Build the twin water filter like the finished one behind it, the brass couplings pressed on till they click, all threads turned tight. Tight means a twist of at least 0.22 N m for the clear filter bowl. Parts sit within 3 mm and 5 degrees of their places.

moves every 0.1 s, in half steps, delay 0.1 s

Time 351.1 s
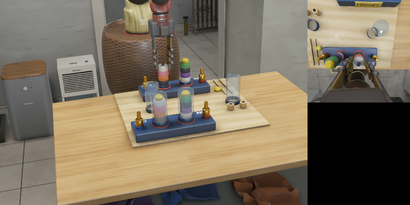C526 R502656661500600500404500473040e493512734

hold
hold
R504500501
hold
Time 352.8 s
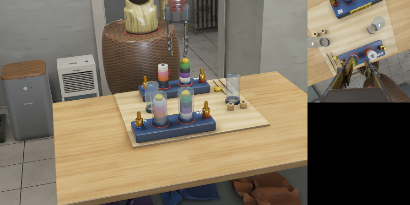C526 R519643662499600500401499514040e497509741

R557506501500538498500
R558506500500538500500
R557508501500538500500
R557510501500538500500
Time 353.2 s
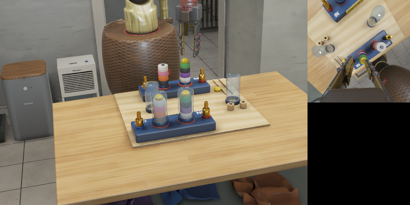C526 R530643663499600500409499541040e501510739

R555516503499538498500
R551524502499538498500
R549530502500538498500
R548534499500538498500
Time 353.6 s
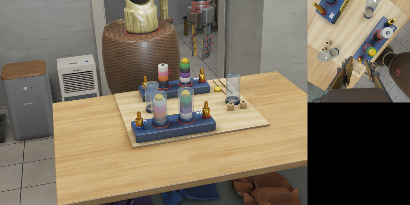C526 R541646664499600500424500565040e506512737

R548536499500540500500
R545538503500538500500
R543540502498538500500
R536544503499538498500
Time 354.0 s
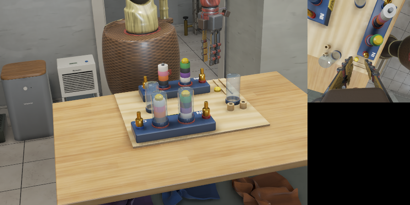C526 R550654664499600500445499583040e512516732

R529548501500538498500
R519552498500538498500
R515556499500538500500
R510558500500536500500
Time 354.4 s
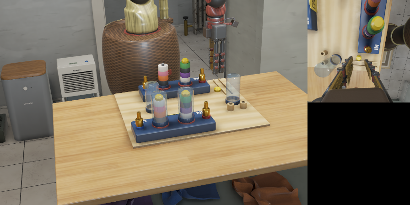C526 R555663665500600500470499595040e517521728

R510556500498534500500
R508550500498526500500
R506542501
R504528499
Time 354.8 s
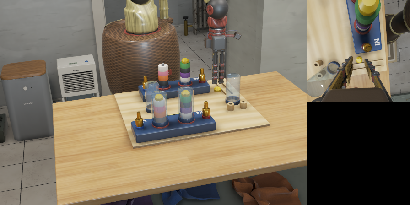C526 R556674665499600500491500600040e521527723

R504514499
hold
hold
hold
hold
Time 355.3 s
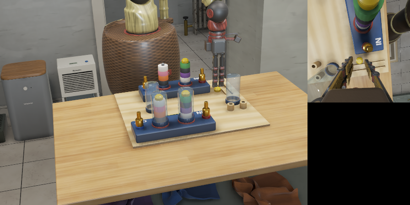C526 R556676665500600500491500600040e522528722

hold
R501522502
R501540506
R501544506
R504530501
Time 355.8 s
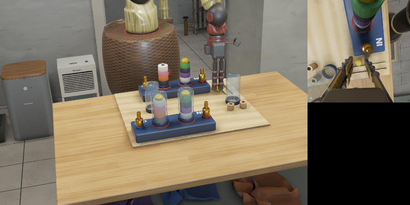C526 R555681666499600500491500600040e523530720

R504516499
hold
hold
R502502500500500500484
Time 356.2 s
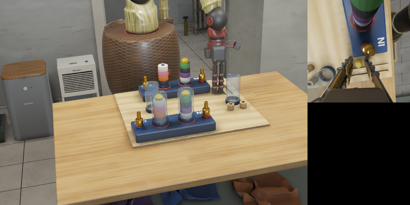C526 R556684666499600500491500600040e524532719

hold
hold
R504504499
hold
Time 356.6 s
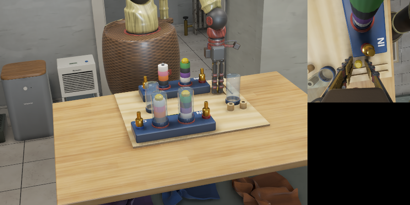C526 R555684666500600500491500600039e524532719

hold
hold
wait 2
R502504499500500500496
hold
